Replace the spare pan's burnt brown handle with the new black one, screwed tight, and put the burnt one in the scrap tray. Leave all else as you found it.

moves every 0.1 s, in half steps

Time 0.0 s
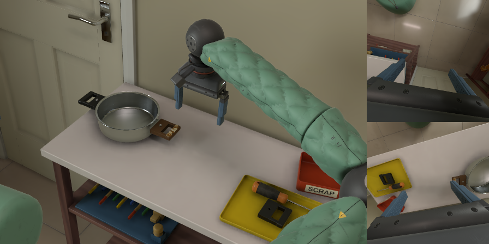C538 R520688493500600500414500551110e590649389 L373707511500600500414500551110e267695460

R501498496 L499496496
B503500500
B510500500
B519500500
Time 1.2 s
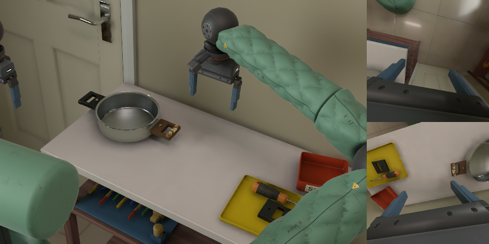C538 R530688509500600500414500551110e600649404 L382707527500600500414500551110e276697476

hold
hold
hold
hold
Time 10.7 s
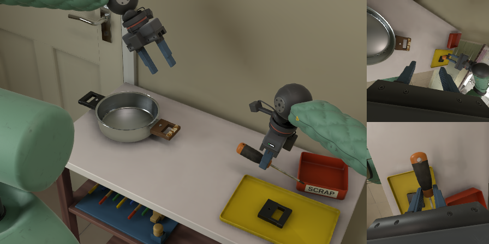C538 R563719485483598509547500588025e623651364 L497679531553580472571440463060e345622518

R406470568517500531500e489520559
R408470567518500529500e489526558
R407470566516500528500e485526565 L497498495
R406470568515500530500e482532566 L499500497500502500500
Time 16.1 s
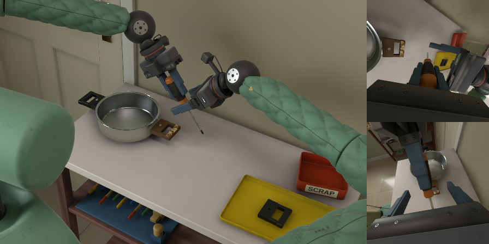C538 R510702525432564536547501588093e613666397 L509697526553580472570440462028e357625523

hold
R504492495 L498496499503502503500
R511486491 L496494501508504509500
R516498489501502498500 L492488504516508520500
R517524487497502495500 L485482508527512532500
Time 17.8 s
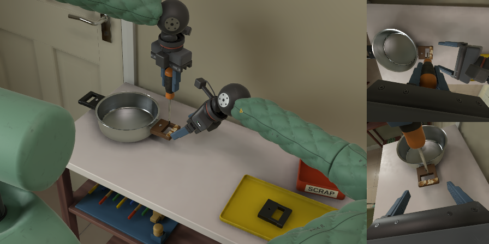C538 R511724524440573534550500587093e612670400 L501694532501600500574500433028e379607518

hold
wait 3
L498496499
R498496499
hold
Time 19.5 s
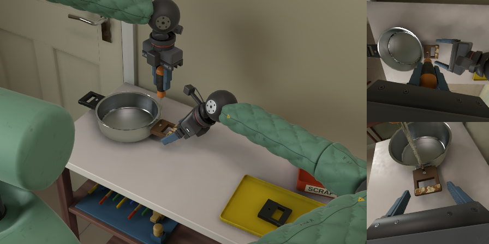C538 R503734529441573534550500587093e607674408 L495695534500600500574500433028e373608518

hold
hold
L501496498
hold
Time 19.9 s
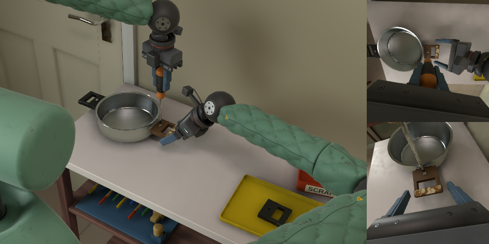C538 R503734529441573534550500587093e607674408 L495696534500600500574500433028e373608518

hold
R501498498500500500460
R501498498500500500460
R501496498500500500460
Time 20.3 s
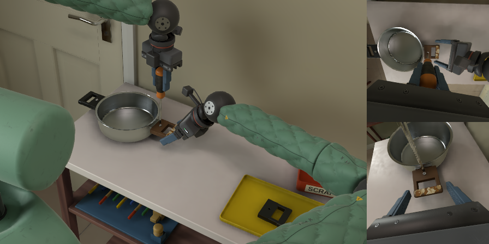C538 R503735529441573534550500587079e607675408 L495696534500600500574500433028e373608518

R499496497500500500460
R499496497500500500490
R499496497500500500490
R499496497500500500490
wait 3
L499498496
L499502496
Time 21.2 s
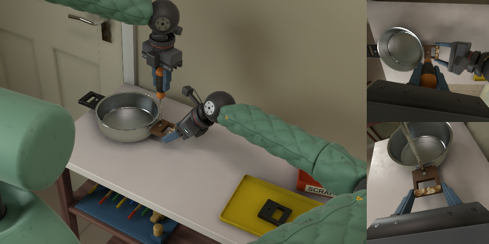C538 R503735529441573534550500587066e607674408 L495696534500600500574500433028e373608518

L499506496
L501506496
L501506498
L498504499500492500500
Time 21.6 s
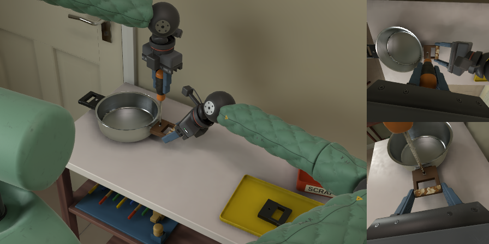C538 R503735529441573534550500587066e607674408 L495698534500600500574500433028e373608518

L498504499500456500500
L501504496502418501500
L501504496502398501500
R501496498 L498504499500396500500e527484494
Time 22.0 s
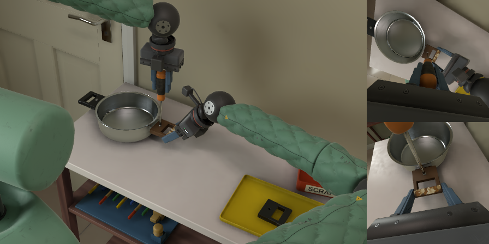C538 R503735529441573534550500587066e607675408 L495698534500600501597500478028e375603516

L500504500500394500500e520500502
L498504499500394500500e518510508
L498504499500392500500e516512508
L498504499500394500500e514512509
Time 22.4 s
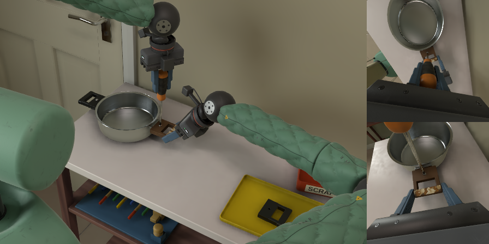C538 R503735529441573534550500587066e607674408 L495698534500600500585500553028e376601515

L499504497502394501500e514512509
L499504496502392501500e514512509
L498504499500394500500e512512508
L498504499500394500500e512512508
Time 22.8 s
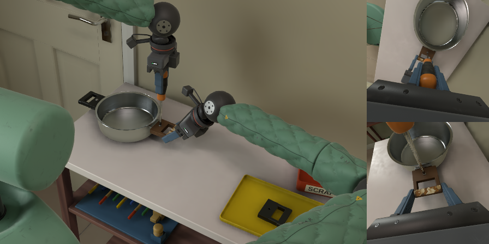C538 R503735529441573534550500587066e607674408 L495698534499600500523500597028e376601515

L497504497501394498500e512512508
L497504495503394499500e513510506
L499504497500394500500e512512508
L499504497500392500500e514514509
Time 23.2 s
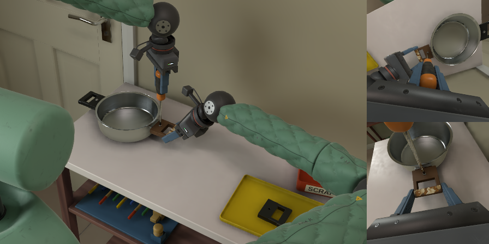C538 R503735529441573534550500587066e607675408 L495698534499600500447499585028e376601515

L497504497501394498500e512512508
L497504497501394498500e510512508
L501504498500394500500e514512509
L501504498500392500500e514512509
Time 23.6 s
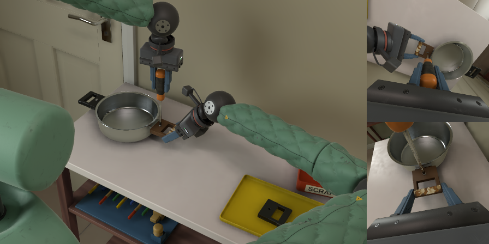C538 R503735529441573534550500587066e607675408 L495698534499600500403499522028e376601514

L497504497501394498500e512512508
L499504496503394499500e510514509
L499504496503392499500e513514511
L501504498500402500500e514514509
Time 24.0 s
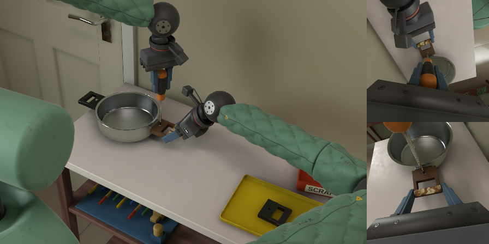C538 R503735529441573534550500587066e607674408 L495697534499600501415500447028e376601515

L499504497501438498500
hold
L499504497500496500500
L500504500
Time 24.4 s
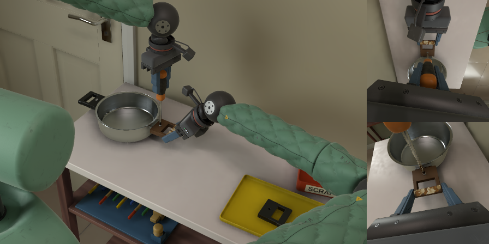C538 R503735529441573534550500587066e607675408 L495697534499600500433500426028e376600514

hold
L501502498500496500500
L497496495503482499500e510512509
L497490495503480499500
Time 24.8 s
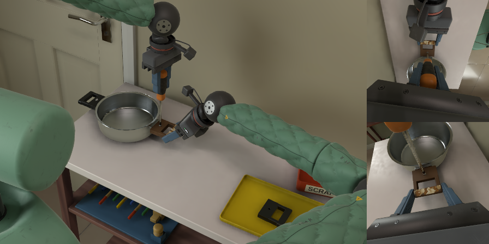C538 R503735529441573534550500587066e607674408 L495697534499600500437500422028e376600514

L499488497500526500500e503526516
L500492500497580501500e500546525
L497498501498606499500e497552528
L499498497500610500500
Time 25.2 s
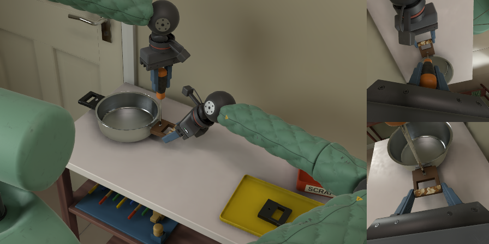C538 R503735529441573534550500587066e607674408 L494697534500600500410499457028e373606517

L499496497500612500500e502548526
L499496497500612500500
L501496498500612500500e505546523
L501496498500614500500
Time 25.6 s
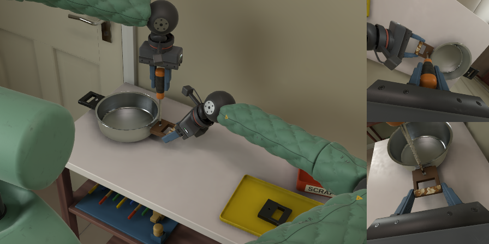C538 R503735529441573534550500587066e607674408 L494696534500600500408500538028e371614521

L503498499499612502500e508542520
L503496499500612500500
L501498498500612500500e509542518
L501496498500614500500
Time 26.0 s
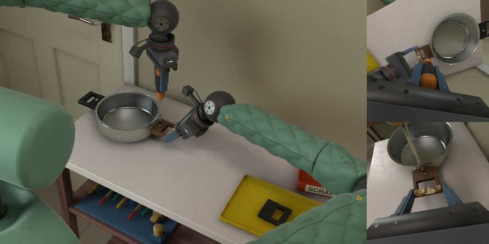C538 R503735529441573534550500587066e607674408 L495696534500600500467500594028e370621524

L501498498500612500500e512536515
L503496497500610500500
L501498496500610500500e514538515
L501496496500610500500
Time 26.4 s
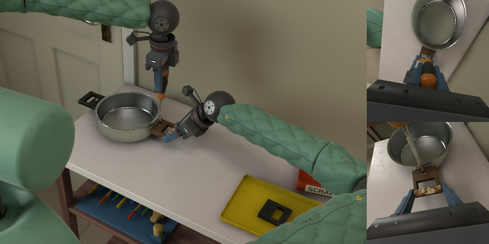C538 R503734529441573534550500587066e607674408 L495696534500600500548500588028e369626526

L501498496500612500500
L503496497500612500500
L501496496500614500500e515508505
L502496494500612500500
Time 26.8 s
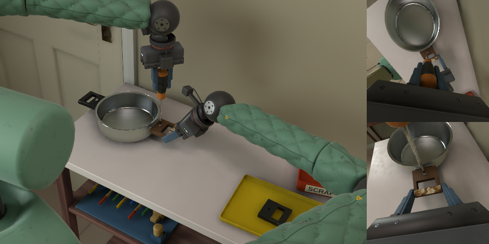C538 R503735529441573534550500587066e607674408 L495697534500600500597500523028e369629526

L500496494500612500500
L499498496500612500500e514504502
L499498496500610500500
L501502496500582500500e518486497
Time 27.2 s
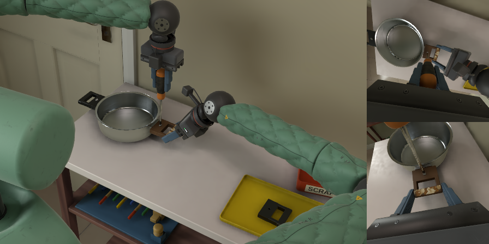C538 R503735529441573534550500587066e607674408 L495697534500600500583500444028e369628526

L501510496500550500500e522462490
L502504494502496501500e524450485
L501504496502444501500e523464489
L501504498500414500500
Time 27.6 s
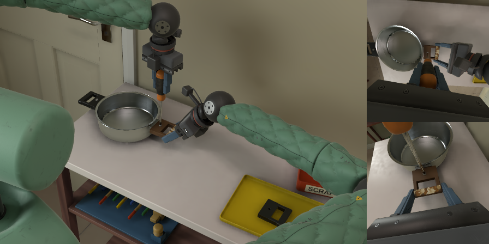C538 R503735529441573534550500587066e607674408 L495697533499600501581501442028e371618523

L499504502498398499500
L502504501500390500500
L500504500500386500500e521482494
L499504497503388499500
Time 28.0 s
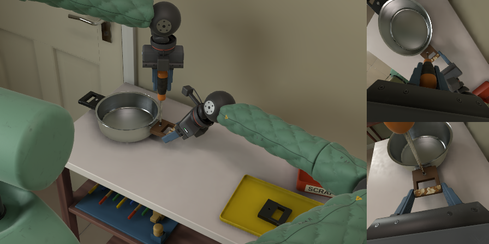C538 R503735529441573534550500587066e607674408 L495697534499600500599501516028e373611520

L497504497503392499500e515498501
L499504497502398501500
L500504500500396500500
L500504500500390500500
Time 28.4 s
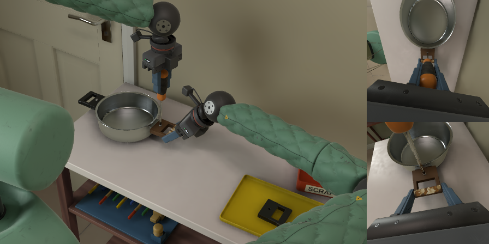C538 R503735529441573534550500587066e607674408 L495697534499600500559500580028e375606518

L496504499501386498500e522478490
L495502496503386499500e518490496
L499504497502386501500e516502503
L499504497500384500500e517508506
